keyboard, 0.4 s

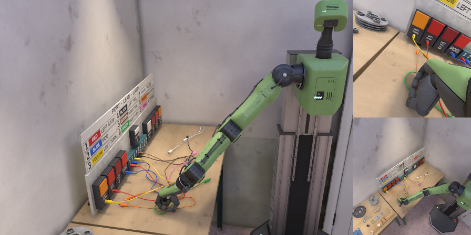R -80 874 1075, -10 99 -13, -92 -4 40, 0, tips 18 36 104, 19 57 105, 6 44 72, -10 41 64. Base. Camera 877, -2 39 92, 100 4 0

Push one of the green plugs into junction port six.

> f7 k1 q1 z7 thumb 0 -5 2 index -1 5 2 middle 0 0 2 ring 0 -1 2
